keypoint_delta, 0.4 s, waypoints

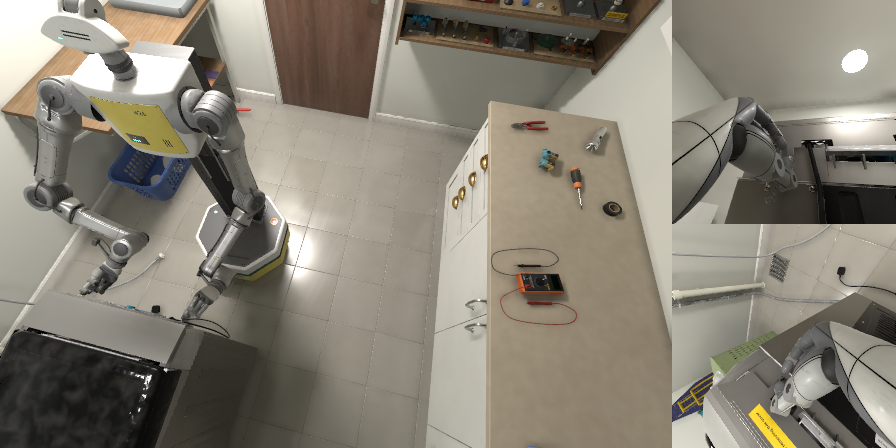R -900 1100 253, -49 -9 -87, -39 91 13, 5, tips 17 35 123, 19 66 124, 7 47 80, -11 44 71. L -520 1100 169, -51 -7 -86, -38 91 15, 5, tips 17 -36 122, 19 -66 124, 7 -47 80, -11 -43 71. Base. Camera 1090, 1 90 44, 100 -1 0

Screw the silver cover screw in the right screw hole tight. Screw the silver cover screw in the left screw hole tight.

R500501494501498500497506502t500500500i500500500m500500500r500500500 L497500495498504500502496498t500500500i500500500m500500500r500500499 B500500500
